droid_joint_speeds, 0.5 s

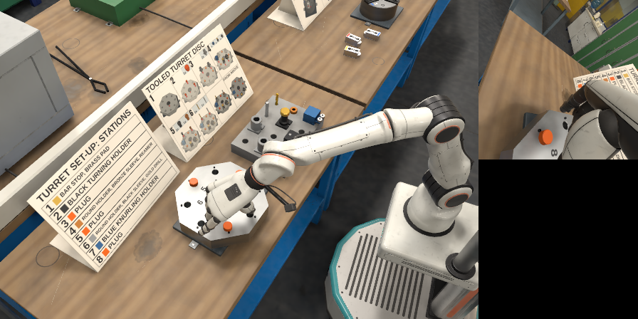R joints -35 19 84 -14 44 -30, 636 399 97, 18 -15 -97, 64 77 0, 96, tips 22 -15 175, 22 143 178, 9 62 106, -14 57 94, -30 56 85. Torso joints 343. Base. Camera 329 1000 1223, 25 -57 -78, -92 -40 -1

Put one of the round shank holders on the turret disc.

[0.41, -0.08, -0.08, 0.62, 0.47, -0.80, 0.48, -0.002, 0.042, 0.002, -0.001, -0.036, 0.003, 0.000, 0.000, 0.000, 0.000, 0.000, 0.000, 0.000, 0.000, 0.000, 0.000, 0.000, 0.000, 0.000]
